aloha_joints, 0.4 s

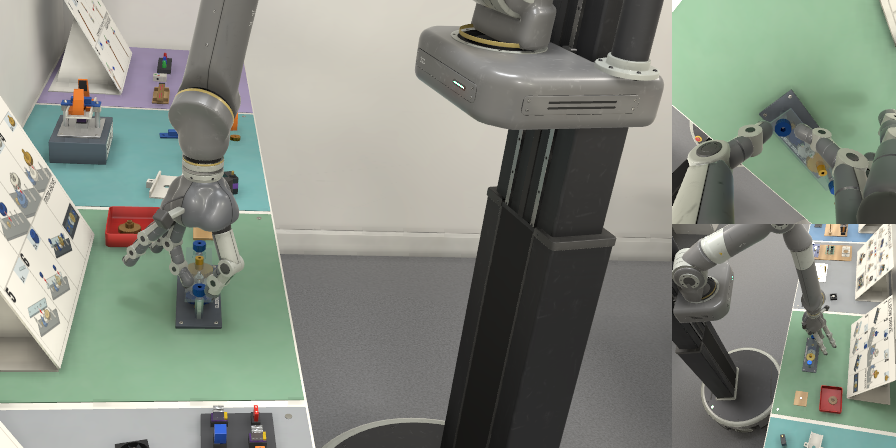R joints -6 58 -7 113 28 12 19, 508 -5 836, 0 0 -100, 63 -78 0, 26, tips 0 -26 176, 30 116 164, 0 24 178, -30 116 164. Torso joints 935. Camera 749 1143 1502, -33 -84 -43, -94 33 10
[-0.099, 1.011, -0.116, 1.978, 0.494, 0.213, 0.334, 0.17, 0.000, -0.026, 0.176, 0.030, 0.116, 0.164, 0.000, 0.024, 0.178, -0.030, 0.116, 0.164, 0.935]

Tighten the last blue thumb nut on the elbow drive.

[-0.016, 1.006, -0.026, 1.981, 0.074, 0.178, -0.145, 0.18, 0.000, -0.027, 0.176, 0.030, 0.124, 0.158, 0.000, 0.024, 0.178, -0.030, 0.124, 0.158, 0.935]
